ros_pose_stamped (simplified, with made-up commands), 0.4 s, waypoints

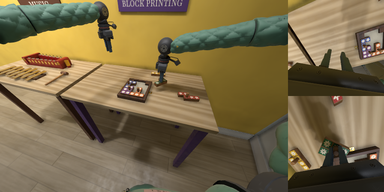R 710 -199 87, 0 0 -100, -91 41 0, 17. L 916 154 232, 0 0 -100, -81 -58 0, 30. Camera 147 -11 441, 75 -9 -66, -12 -99 0
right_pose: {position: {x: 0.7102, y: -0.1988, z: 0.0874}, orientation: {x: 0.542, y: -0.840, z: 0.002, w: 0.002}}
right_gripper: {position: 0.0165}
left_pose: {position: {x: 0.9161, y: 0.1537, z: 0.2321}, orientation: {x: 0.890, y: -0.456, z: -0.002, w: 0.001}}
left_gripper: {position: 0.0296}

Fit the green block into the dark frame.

right_pose: {position: {x: 0.6810, y: -0.0947, z: 0.0877}, orientation: {x: 0.773, y: -0.634, z: 0.001, w: 0.002}}
right_gripper: {position: 0.0004}
left_pose: {position: {x: 0.9163, y: 0.1533, z: 0.2318}, orientation: {x: 0.890, y: -0.457, z: -0.001, w: 0.001}}
